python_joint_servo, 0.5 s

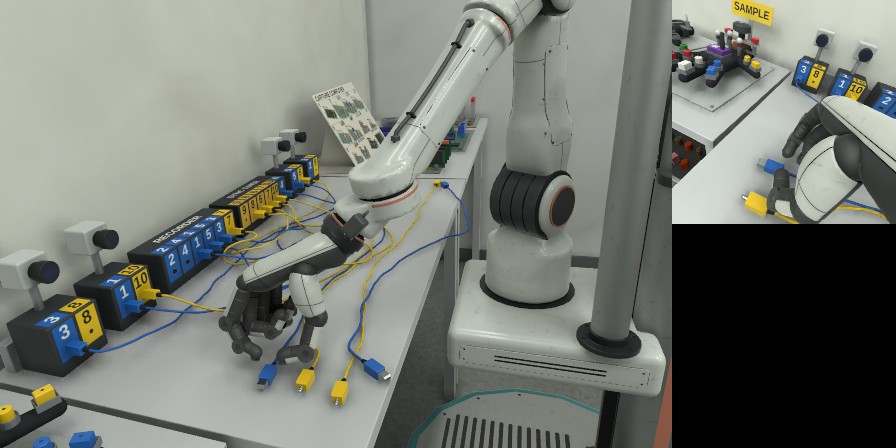R joints -55 -4 137 -85 21 122, 394 412 18, 4 38 -93, 99 11 9, 8, tips 25 46 155, 25 88 157, 9 61 105, -14 57 94, -30 55 84. Torso joints 344. Base. Camera 86 891 429, 35 -87 -36, -94 -34 -8
arm.servo_j([-0.967, -0.074, 2.390, -1.486, 0.371, 2.133])
arm.gripper.move(0.008)
arm.move_thumb(0.025, 0.046, 0.155)
arm.move_index(0.025, 0.088, 0.157)
arm.move_middle(0.009, 0.061, 0.105)
arm.move_ring(-0.014, 0.057, 0.094)
arm.move_little(-0.030, 0.055, 0.084)
torso.move(0.344)
base.move(0.000, 0.000, 0.000)

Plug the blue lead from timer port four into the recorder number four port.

arm.servo_j([-0.967, -0.037, 2.390, -1.601, 0.364, 2.260])
arm.move_thumb(0.024, 0.046, 0.155)
arm.move_middle(0.009, 0.062, 0.105)
